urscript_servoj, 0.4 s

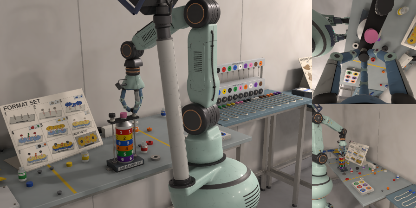R joints -5 -14 127 0 59 31, 286 29 1093, 0 2 -100, 90 -44 -1, 21, tips 0 -19 146, 16 9 145, -16 10 146. Torso joints 269. Base. Camera -763 1107 1539, 63 -73 -27, -76 -65 -2
servoj([-0.0896, -0.2501, 2.2172, 0.0080, 1.0259, 0.5446])
rq_move(217)
set_thumb([0.000, -0.019, 0.146])
set_index([0.016, 0.009, 0.145])
set_middle([-0.016, 0.010, 0.146])
set_torso([0.269])
set_base([0.000, 0.000, 0.0000])

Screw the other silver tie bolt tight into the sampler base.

servoj([-0.0930, -0.2536, 2.2178, 0.0088, 1.0258, 1.3911])
rq_move(244)
set_thumb([0.000, -0.005, 0.140])
set_index([0.000, 0.001, 0.137])
set_middle([0.001, -0.001, 0.136])
